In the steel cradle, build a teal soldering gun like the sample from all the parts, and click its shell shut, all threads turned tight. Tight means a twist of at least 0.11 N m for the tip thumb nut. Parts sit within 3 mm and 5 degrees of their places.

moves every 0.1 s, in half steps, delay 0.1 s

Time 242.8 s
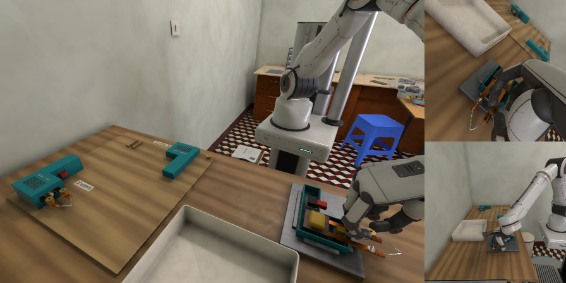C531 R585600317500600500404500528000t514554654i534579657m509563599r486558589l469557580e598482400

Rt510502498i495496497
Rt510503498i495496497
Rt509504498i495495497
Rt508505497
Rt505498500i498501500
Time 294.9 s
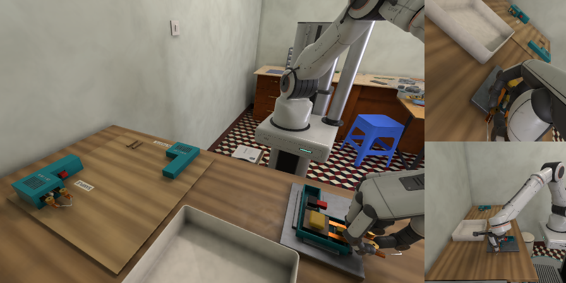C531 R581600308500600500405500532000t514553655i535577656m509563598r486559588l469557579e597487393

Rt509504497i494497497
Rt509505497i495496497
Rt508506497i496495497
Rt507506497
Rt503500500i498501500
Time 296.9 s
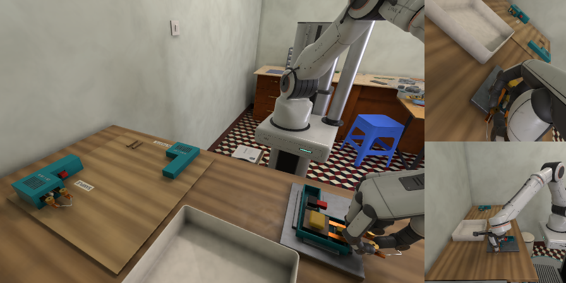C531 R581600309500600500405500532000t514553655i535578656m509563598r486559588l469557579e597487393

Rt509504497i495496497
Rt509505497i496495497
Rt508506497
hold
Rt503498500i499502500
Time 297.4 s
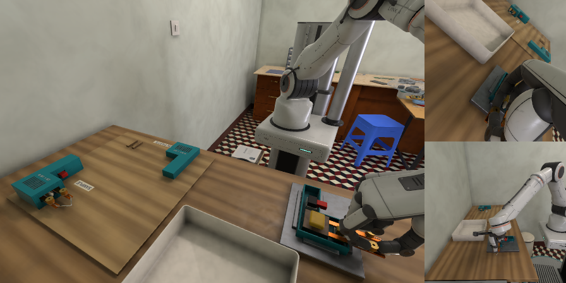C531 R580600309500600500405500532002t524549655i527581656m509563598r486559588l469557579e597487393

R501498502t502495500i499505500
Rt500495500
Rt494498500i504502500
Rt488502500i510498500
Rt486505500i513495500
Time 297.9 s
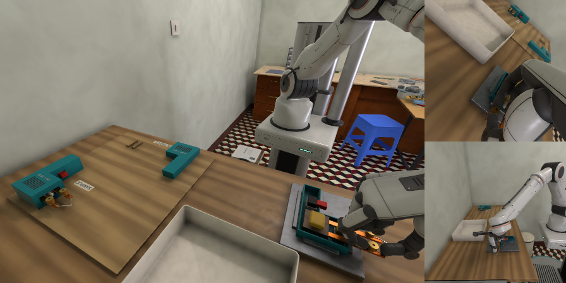C531 R581600308500600500405500532009t523545655i528586656m509563598r486559588l469557579e597487393

Rt490506500i509494500
Rt497507500i502494499
Rt503508499i497493498
Rt506508498i495492497
Rt506505499
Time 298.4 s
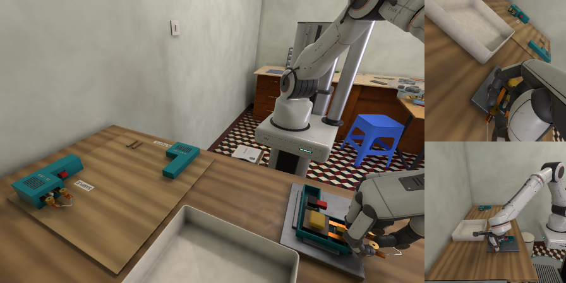C531 R581600308500600500405500532000t512553655i538577656m509563598r486559588l469557579e597487393

Ri497496498
Rt506504498i497496498
Ri496496498
Rt506503498
Rt507503498i496496497
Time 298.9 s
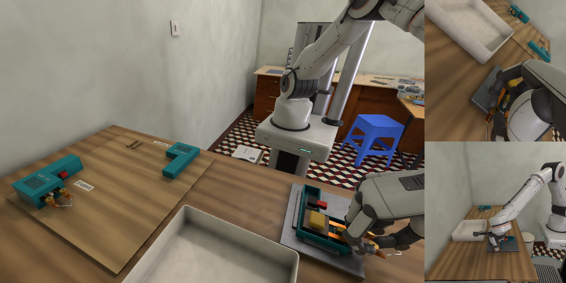C531 R581600309500600500405500532000t514553655i535577656m509563598r486559588l469557579e597487393

Rt507504498i496496497
Rt507504497
Ri497496497
Rt502499499i500501499
Rt500497500i502504500
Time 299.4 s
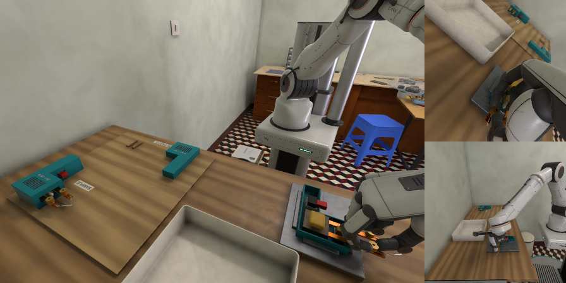C531 R581600309500600500405500532000t518550655i531580656m509563598r486559588l469557579e597487393

Rt499496500i503504500
Rt497498500i503502500
Rt495500500i505499500
Rt493503500i505497500
Rt494504500i505496500
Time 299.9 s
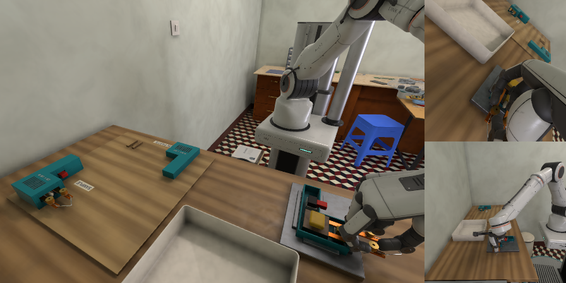C531 R581600308500600500405500532006t515547655i535584656m509563598r486559588l469557579e597487393

Rt498505499i502496499
Rt503506499i498494498
Rt506508499i495492498
Rt507506499i495494498
hold
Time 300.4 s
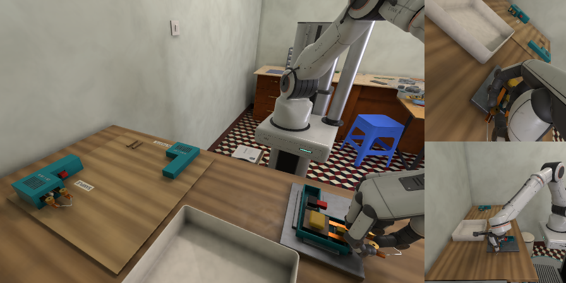C531 R581600309500600500405500532000t512553655i537576655m509563598r486559588l469557579e597487393

hold
hold
hold
hold
Ri497496498
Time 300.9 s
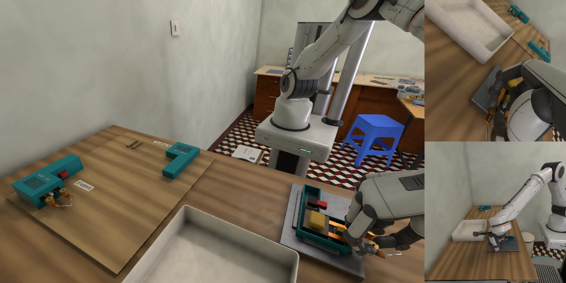C531 R581600309500600500405500532000t514553655i536577656m509563598r486559588l469557579e597487393

Rt505504498
hold
Rt504506497i498495497
Rt502504498i500497498
Rt498499499i502502499
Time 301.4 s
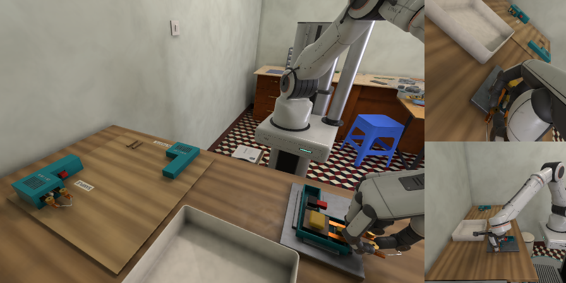C531 R581600309500600500405500532000t515552655i535577656m509563598r486559588l469557579e597487393

Rt497497500i504504500
Rt499496500i501505500
Rt504495500i496505500
Rt509495500i491505500
Rt511496500i490503500
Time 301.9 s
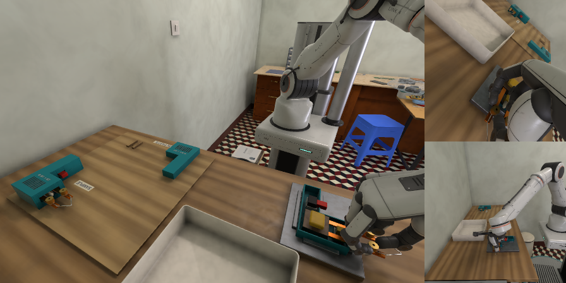C531 R581600308500600500405500532004t514548655i536583656m509563598r486559588l469557579e597487393

Rt499501500i501500500
Rt501501500i498502501m500499505r500499502l500499502
Rt502500500i496502501m499499507r500497505l501498504
Rt505502500i494501501r500498506l501499505
Rt503506500i498495500
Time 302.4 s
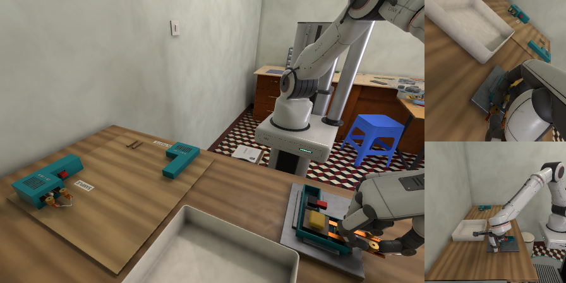C531 R581600308500600500405500532008t523546655i526587657m509562604r486557591l470555582e597487393

hold
Rt501500500i500494500m500500501
Rt500499499i500499499
Rt500502498i500497498m500500499r500500498l500500499
Rt500505498i501496497m500499495r500500496l501500496
Rt501505498i501495498r500500496
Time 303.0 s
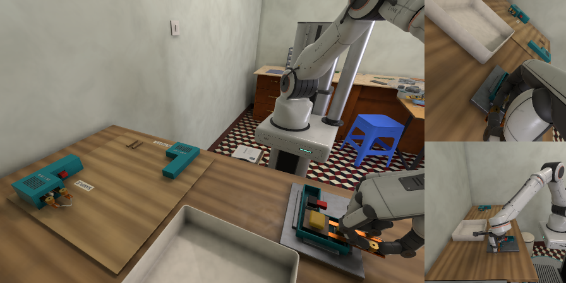C531 R581600309500600500405500532003t524549654i525583657m509562605r486557594l470556585e597487393

Rt501505498m500500495r500500496l501501496
Rm500500495r500500496l501501496
Rr500500496
Rm500500496r500501496l500501497
Rm500500496r500501496l500501497
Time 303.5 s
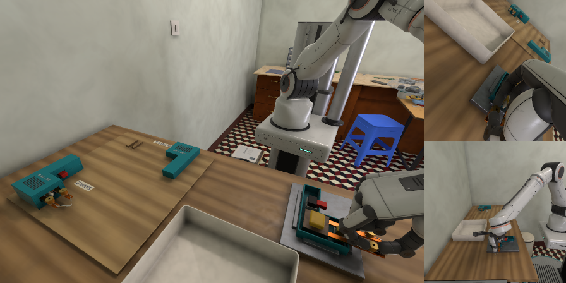C531 R581600309500600500405500532001t525550654i526582657m509561597r486557587l470557578e597487393

hold
Rm500501496r500501496l500501497
hold
hold
Ri501495498m500502498r499502498l500501499
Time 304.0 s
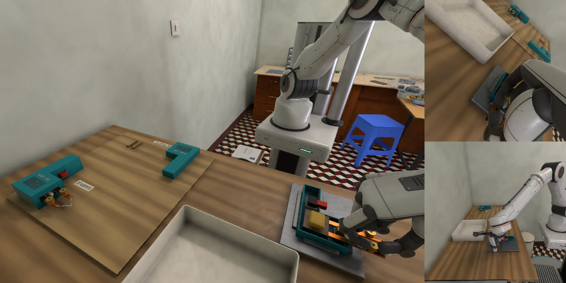C531 R581600309500600500405500532001t525550654i526582657m509562591r486558581l469559573e597487393

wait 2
Rm500499501r500499501l500500501
Rt500498500i500502500m500499503r500499503l500499502
Rt499495500i500505500m500499504r500499504l501499503
Rt496496500i504504500m500500504l501499503
Rt491500500i509500500m500500504r500499503
Rt488505500i512496500l501499502
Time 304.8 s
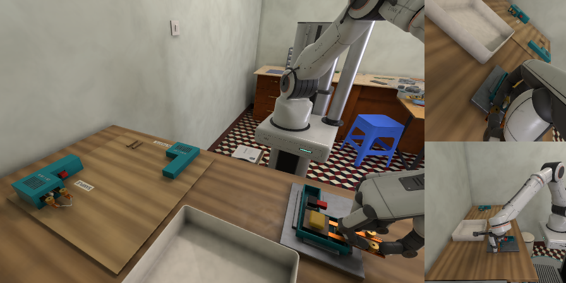C531 R581600308500600500405500532008t523546654i527586657m509563593r486558584l469559576e597487393

Rt489506500i510494500m500500502r500500502
Rt496506500i504494500m500500502r500500502l501500502
Rt502507499i498493498
Rt506508498i495492497
Rt506506499i495494498m500500501r500500501l500500501
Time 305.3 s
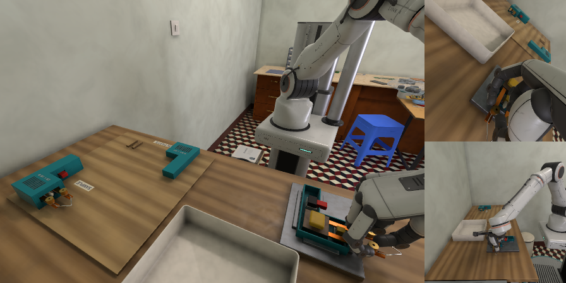C531 R581600308500600500405500532000t511554654i539578656m509563597r486558587l470558578e597487393

Rt506504499
Ri496497498m500500501r500500501
Rt507503498i496497498
Rt508503497i495498497m500500501
Rt510503497i495497497
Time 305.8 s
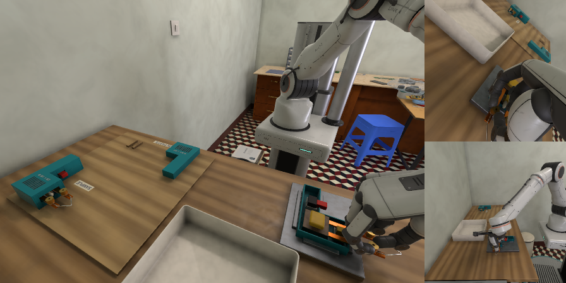C531 R581600308500600500405500532000t514554655i534578657m509563598r486558588l469558579e597487393

Rt510504497i495497497
Rt509505497i496496497r500500501l501500501
Rt507506497i497495498
Rt504500499i498501500
Rt502497500i499503500
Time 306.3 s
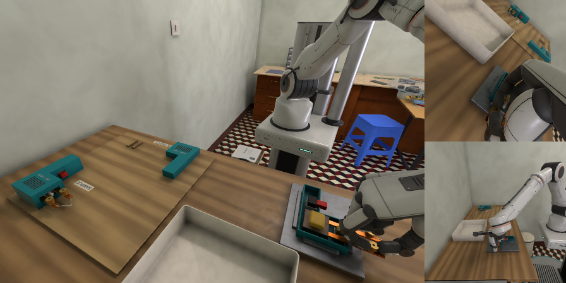C531 R581600309500600500405500532002t525550655i526582657m509563599r486558589l470558580e597487393

Rt501496500i499505500
Rt498497500i501503500
Rt492499500i506501500
Rt487503500i511497500
Rt486506500i512494500
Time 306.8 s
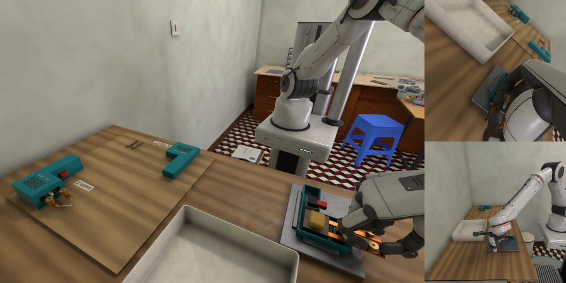C531 R581600308500600500405500532008t523546654i528587657m509563599r486558589l470558580e597487393

Rt492507500i507494500
Rt499507499i501493499
Rt505507499i496493498
Rt506507498i495492497
Rt506505499i496496498
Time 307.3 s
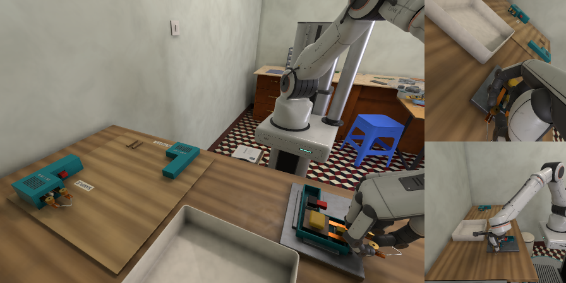C531 R581600309500600500405500532000t511555654i538577656m509563599r486558589l470558580e597487393

Rt506504498
Rt507503498i496497498
Rt509503498i496497498
Rt509503497i495497497
Rt510504497i495497497
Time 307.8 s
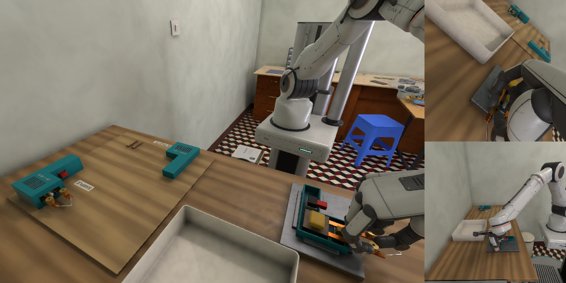C531 R581600309500600500405500532000t516552655i533579657m509563599r486558589l470558580e597487393

Rt509505497i495496497
Rt508506497
Rt506506497
Rt503498500i499502500
Rt502496500i499505500
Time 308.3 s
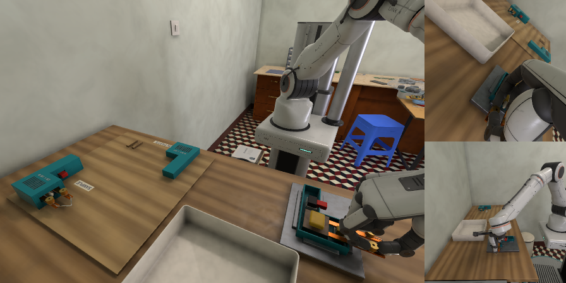C531 R581600309500600500405500532001t524550655i526582657m509563599r486558589l470558580e597487393

Rt500496500
Rt495498500i504502500
Rt489501500i510498500
Rt486505500i512495500
Rt489507499i509494499
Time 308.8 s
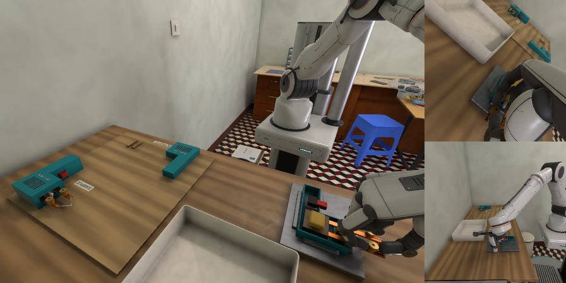C531 R581600308500600500405500532007t520546655i531586657m509563599r486558589l470558580e597487393

Rt496507499i503494499
Rt503507499i498493499
Rt506508499i495492498
Rt507505499
Ri496496498
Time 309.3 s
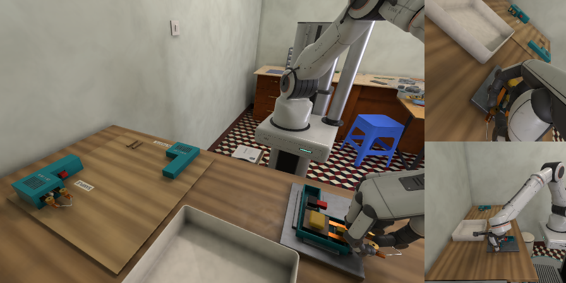C531 R581600309500600500405500532000t512555654i537577656m509563599r486558589l470558580e597487393

Rt506503498i496497498
Rt507503498i495497497
R499500503t509503497i495497497
Rt510503497i495497497
Rt510504497i496496497
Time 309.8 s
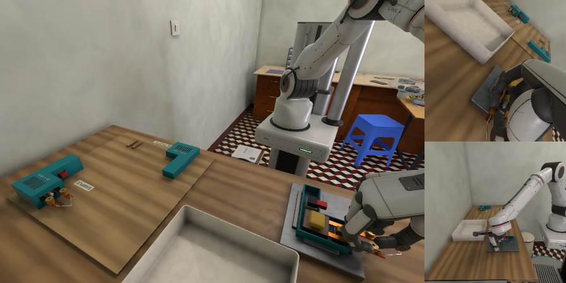C531 R581600309500600500405500532000t516552655i532580657m509563599r486558589l470558580e597487393

Rt509506497i497495497
hold
Rt503500500i498501500
Rt502497500i498504500
Rt502496500i499505500
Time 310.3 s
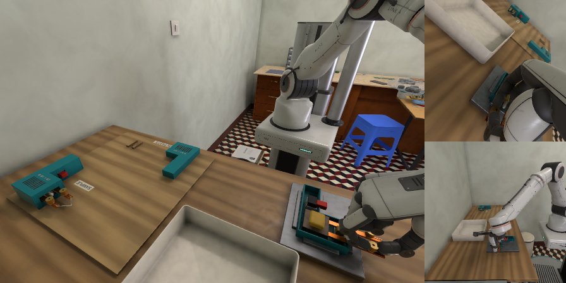C531 R581600309500600500405500532002t524549655i526582657m509563599r486558589l470558580e597487393

Rt498497500i502503500
Rt491500500i508500500
Rt486504500i512496500
Rt487506500i512494500
Rt494506499i506494499
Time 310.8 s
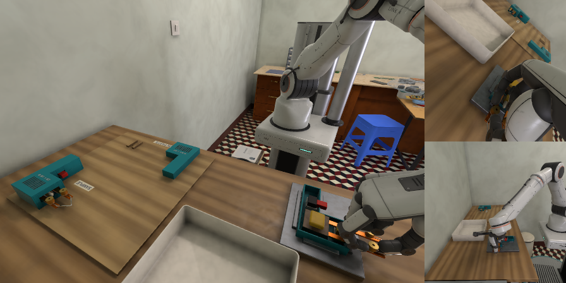C531 R581600309500600500405500532004t514548655i536584657m509563599r486558589l470558580e597487393

Rt501507499i499494499
Rt505508498i495493498
Rt506507499i495493498
Rt506504499i497496498
Ri496497498
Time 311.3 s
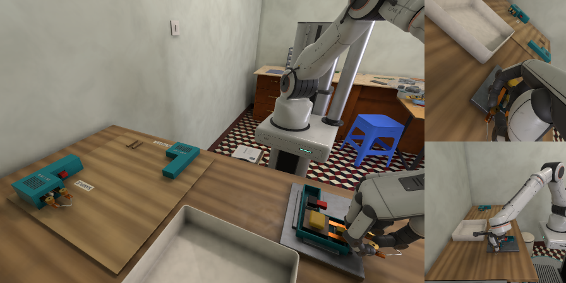C531 R581600309500600500405500532000t513555655i536577656m509563599r486558589l470558580e597487393

Rt507503498
Rt508503497i495497497
Rt509503497i495497497
Rt510504497i495497497
Rt509505497i495496497
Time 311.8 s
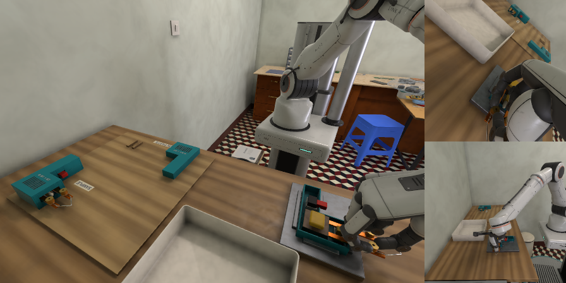C531 R581600309500600500405500532000t517551654i531580657m509563599r486558589l470558580e597487393

Rt508506497
Ri499495498
Rt502498500i499503500
Rt501495500i499505500
Rt499496500i500505500
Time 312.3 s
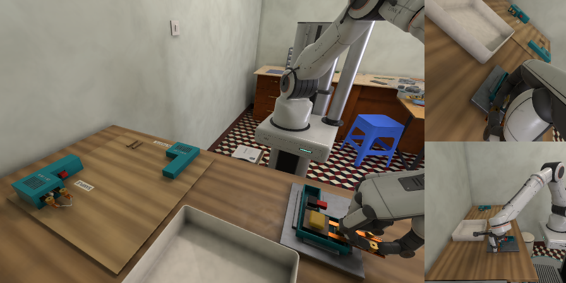C531 R581600309500600500405500532002t525549654i526583657m509563599r486558589l470558580e597487393

Rt494498500i505502500
Rt488503500i511498500
Rt487506500i513494500
Rt491507500i509493500
Rt498507499i502493499
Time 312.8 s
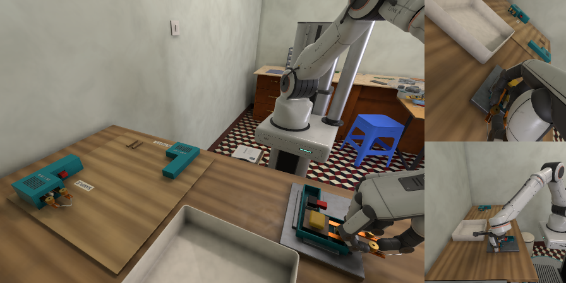C531 R581600309500600500405500532004t514548654i536584657m509563599r486558589l470558580e597487393

Rt503507499i496493498
Rt506508498i495493497
Rt506505499i496495498
Rt506504498i497496498
Rt507503498i496497498
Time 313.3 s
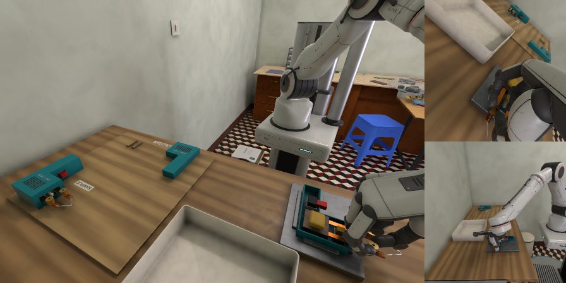C531 R581600309500600500405500532000t513555654i537577656m509563599r486558589l470558580e597487393

Rt508503498i495497498
Rt509503498i495497498
Rt510504497i495497497
Rt509505497i495496497
Rt508506496
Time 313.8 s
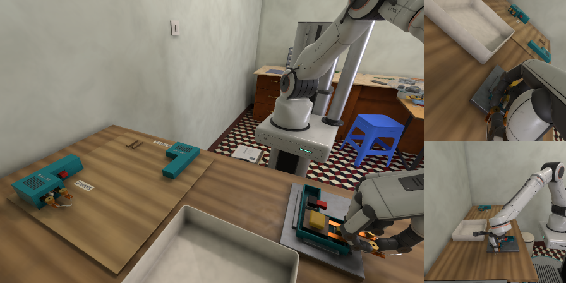C531 R581600309500600500405500532000t519551655i531580657m509563599r486558589l470558580e597487393

Rt507507497i498495498
Rt503499499i498502500
Rt502496500i499505500
hold
Rt496497500i503503500
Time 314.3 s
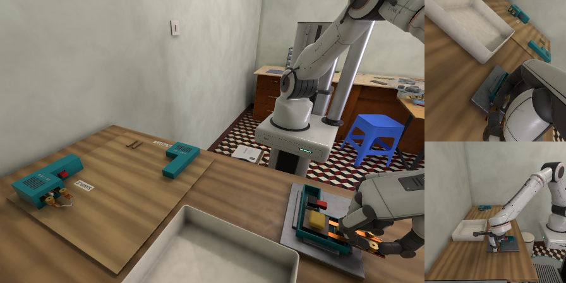C531 R581600309500600500405500532004t525548654i525584657m509563599r486558589l470558580e597487393

Rt490501500i509499500
Rt486504500i512496500
Rt488506500i511494500
Rt495507499i505494499
Rt502507499i499493499
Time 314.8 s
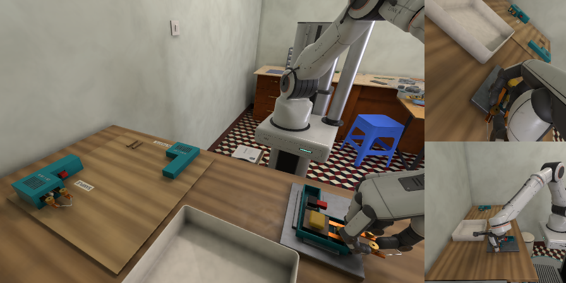C531 R581600309500600500405500532002t512549655i538583657m509563599r486558589l470558580e597487393

Rt506508498i495492497
Rt507505499i495494498
Ri496496498
Rt506504498i496497498
Rt507503498i496497498
